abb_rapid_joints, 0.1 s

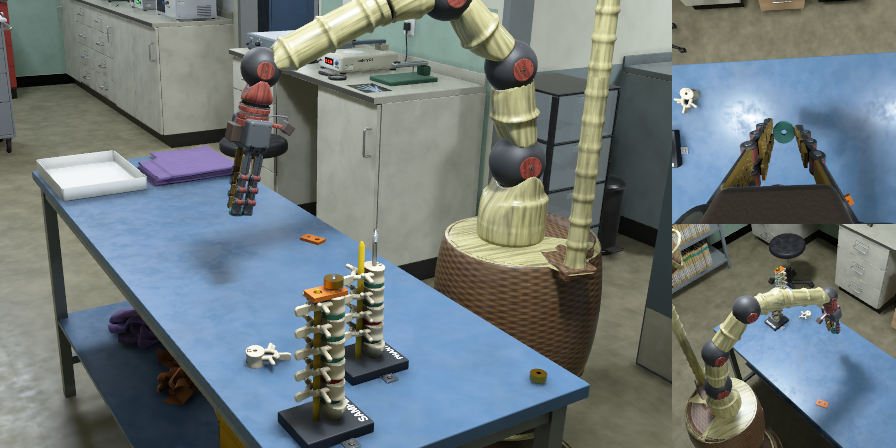R joints -3 10 27 79 2 53 -13, 687 44 202, 20 4 -98, 25 -97 1, 34. Torso joints 109. Base. Camera 923 1626 749, -25 -90 -35, -96 26 2
MoveAbsJ [-3.0,10.1,26.6,78.5,2.3,53.2,-12.9], vmax, fine, tool0;
g_MoveTo 34.3;
Set_torso [109.5];
Set_base [0.0,0.0,0.0];

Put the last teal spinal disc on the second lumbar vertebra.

MoveAbsJ [-9.0,6.5,25.9,80.8,1.3,55.4,-6.3], vmax, fine, tool0;
g_MoveTo 22.7;
Set_base [0.1,0.0,0.0];
